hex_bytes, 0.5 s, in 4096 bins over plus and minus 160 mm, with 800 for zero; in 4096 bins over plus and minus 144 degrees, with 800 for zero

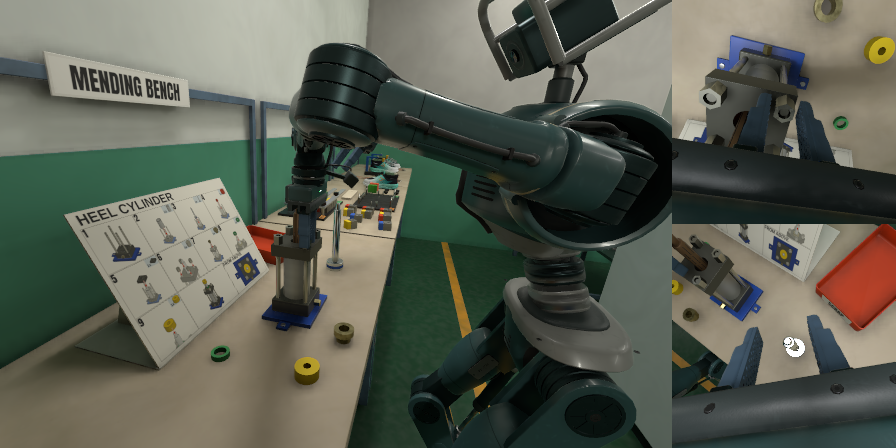R 21 114 929, -55 77 -33, -52 0 86, 46. L -48 238 642, 0 100 -1, -25 -1 -97, 26. Base. Camera 430, 2 30 95, 100 -5 0

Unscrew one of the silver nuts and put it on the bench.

8008008008008008009577FF7FF81C8007FF807FEE800800800
